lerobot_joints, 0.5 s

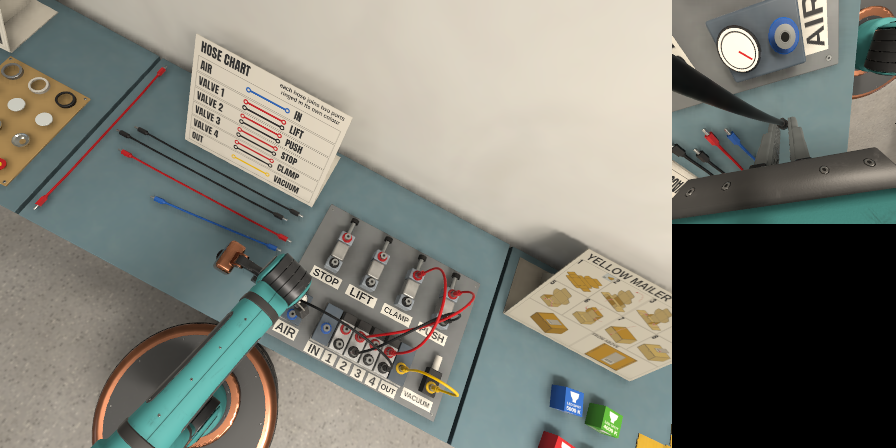R joints -5 -19 123 11 80 -102, 435 76 64, -8 19 -98, -97 -25 3, 13. Base. Camera 369 -26 961, 33 9 -94, 68 -72 17
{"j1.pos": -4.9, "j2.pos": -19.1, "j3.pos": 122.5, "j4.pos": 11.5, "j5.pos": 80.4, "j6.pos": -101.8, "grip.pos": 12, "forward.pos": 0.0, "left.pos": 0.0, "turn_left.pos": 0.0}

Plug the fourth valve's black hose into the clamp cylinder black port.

{"j1.pos": -5.4, "j2.pos": -11.2, "j3.pos": 107.6, "j4.pos": -1.9, "j5.pos": 84.6, "j6.pos": -99.3, "grip.pos": 0, "forward.pos": 0.0, "left.pos": 0.0, "turn_left.pos": 0.0}
